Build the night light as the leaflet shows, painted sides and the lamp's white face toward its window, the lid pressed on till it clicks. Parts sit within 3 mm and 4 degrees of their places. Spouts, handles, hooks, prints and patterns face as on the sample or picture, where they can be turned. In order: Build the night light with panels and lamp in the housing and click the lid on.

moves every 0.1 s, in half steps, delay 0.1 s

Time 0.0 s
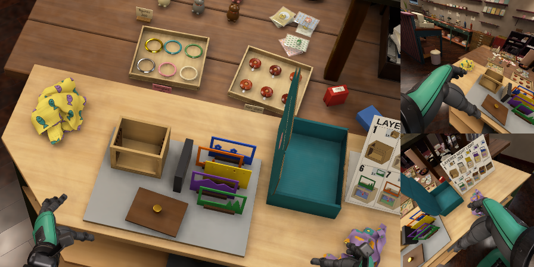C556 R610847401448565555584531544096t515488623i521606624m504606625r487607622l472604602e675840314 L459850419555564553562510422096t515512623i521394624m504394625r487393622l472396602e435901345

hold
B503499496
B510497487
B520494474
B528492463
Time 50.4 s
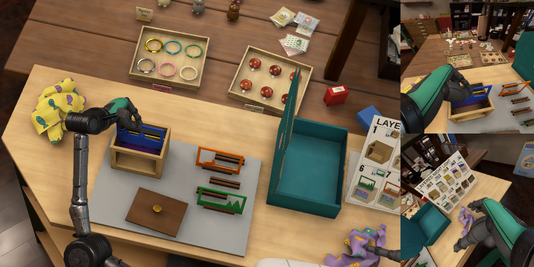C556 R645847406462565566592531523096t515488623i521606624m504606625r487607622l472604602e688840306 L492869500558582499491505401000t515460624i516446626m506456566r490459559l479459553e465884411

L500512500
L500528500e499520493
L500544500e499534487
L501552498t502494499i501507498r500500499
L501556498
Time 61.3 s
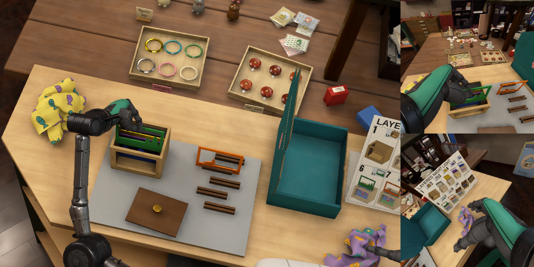C556 R645847406462565566592531523096t515488623i521606624m504606625r487607622l472604602e688840306 L493866497557582498493503400000t516461624i516447625m507456567r490458559l478460554e464884410

L500498500500500500500
hold
hold
hold
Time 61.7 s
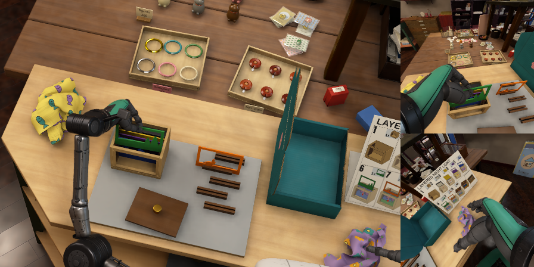C556 R645847406462565566592531523096t515488623i521606624m504606625r487607622l472604602e688840306 L493867497558582498493503400000t516461624i516447625m507456567r490458559l478460554e464884410

hold
hold
L498488499
L498478499
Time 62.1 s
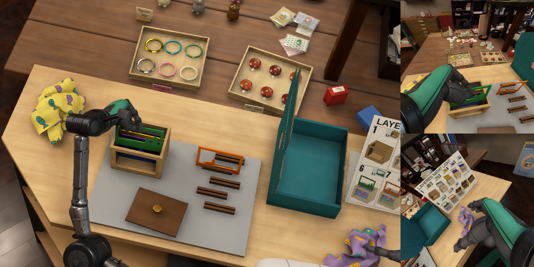C556 R645847406462565566592531523096t515488623i521606624m504606625r487607622l472604602e688840306 L492866497558582498493503400000t516461624i516447625m507456567r490458559l478460554e464883410

L500472500t499494499
L500476500
L500484500
L500492500
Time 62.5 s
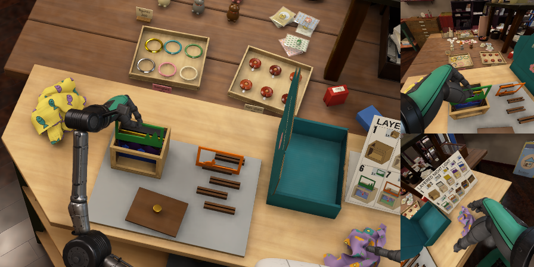C556 R645847406462565566592531523096t515488623i521606624m504606625r487607622l472604602e688840306 L492861497557582498493503400000t515461624i516447625m507456567r490458559l478460554e464879411

hold
hold
hold
hold
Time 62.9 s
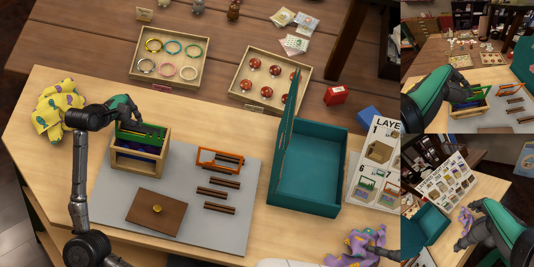C556 R645847406462565566592531523096t515488623i521606624m504606625r487607622l472604602e688840306 L492861497558582498493503400000t515461624i516447625m507456567r490458559l478460554e464879411

hold
L501500498499500502500
L502504496498504504500
L502506496498506506500
L501508498
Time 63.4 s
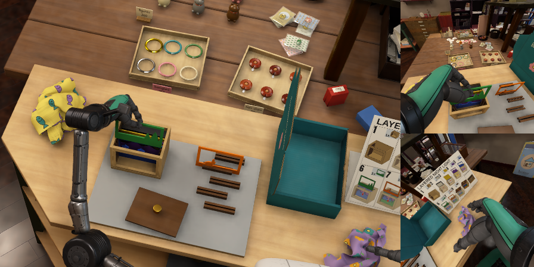C556 R645847406462565566592531523096t515488623i521606624m504606625r487607622l472604602e688840306 L492862497556583497491502400000t515461624i516447625m507456567r490458559l478460554e464879411

L503508499
L504510500
L507508499
L504508500
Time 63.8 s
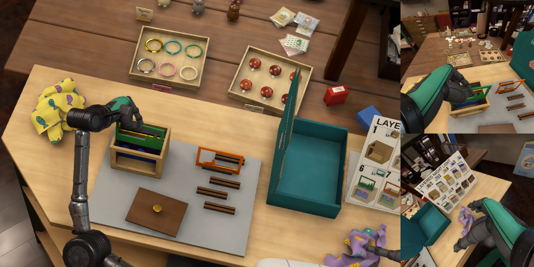C556 R645847406462565566592531523096t515488623i521606624m504606625r487607622l472604602e688840306 L493864496555583496490501401000t515461624i516447625m507456567r490458559l478460554e464879411

L498508499499500497500
L494510499500500496500
L493510501500500496500
L493508501498500495500
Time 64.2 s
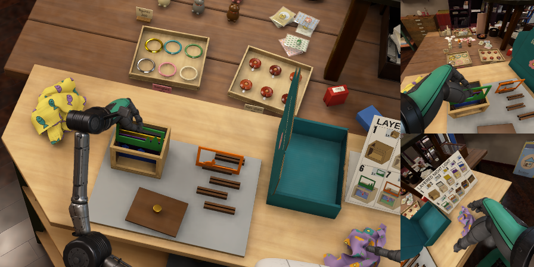C556 R645847406462565566592531523096t515488623i521606624m504606625r487607622l472604602e688840306 L493866496557582496490501401000t515461624i516447625m507456567r490458559l478460554e464881411

L493510501498500495500
L496510500500500496500
L498512499
L498510499501500498500
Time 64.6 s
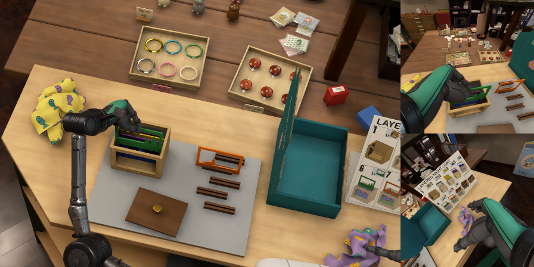C556 R645847406462565566592531523096t515488623i521606624m504606625r487607622l472604602e688840306 L492868497560580495490501400000t515461624i516447625m507456567r490458559l478460554e465883411

L498508499
L500504500
hold
hold
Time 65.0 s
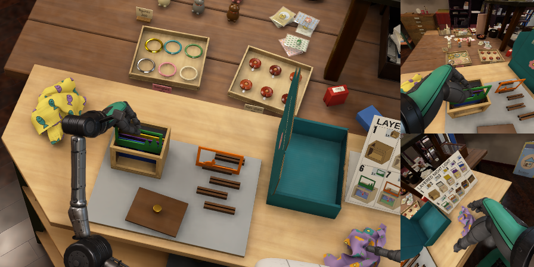C556 R645847406462565566592531523096t515488623i521606624m504606625r487607622l472604602e688840306 L492869497560580495490501400000t515461624i516447625m507456567r490458559l478460554e465885410

hold
L500512500498502499500
L500528500
L500544500
L500550500
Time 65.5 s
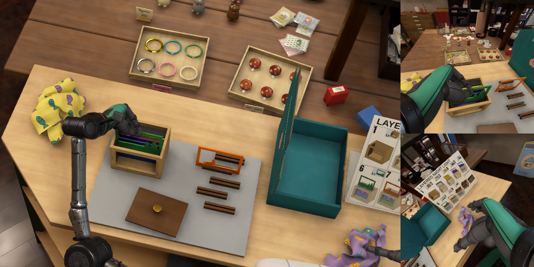C556 R645847406462565566592531523096t515488623i521606624m504606625r487607622l472604602e688840306 L492873497560580494489500401000t515461624i516447625m507456567r490458559l478460554e465887410

L500554500
L500552500
L500544500
L500532500t501496499i501504499
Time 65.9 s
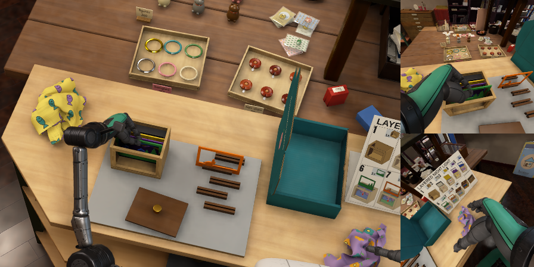C556 R645847406462565566592531523096t515488623i521606624m504606625r487607622l472604602e688840306 L492884497560580494489500401000t515461624i516447625m507456567r490458559l478460554e466895409

L500518500t500499500i500501500
Lt500501500i500499500
Lt500502500
Lt500502500i500498500
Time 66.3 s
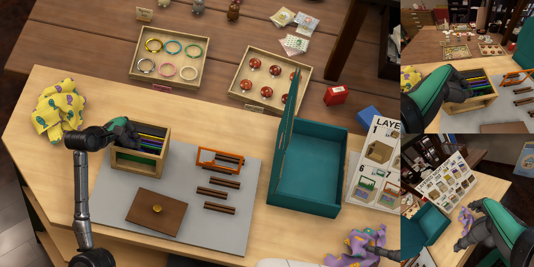C556 R645847406462565566592531523096t515488623i521606624m504606625r487607622l472604602e688840306 L492888497560580494489501401000t515462625i516446626m507456567r490458559l478460554e467899408

Lt500503500i500498500
Lt500504500i499495500m500500501r500500501l500500501
Li499495500m500501503r500502503l501501502
Li499495500m500502504l501502503
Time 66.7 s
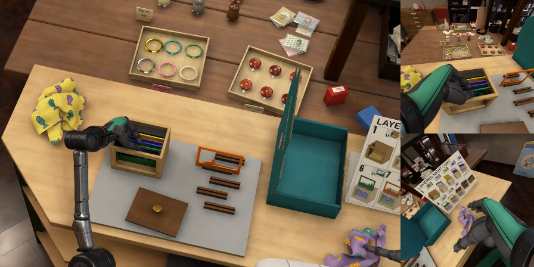C556 R645847406462565566592531523096t515488623i521606624m504606625r487607622l472604602e688840306 L492888497560580494489501401001t515465625i516444625m507456567r490459559l478460554e467899408

Li499495500m500501504r500502503l501501503
L500496500i499495501m500501503r500500502l500501502
L500480500i499495501m500500502r500500502l500500502
L502460501t500503500i499493501m500500502r500500502
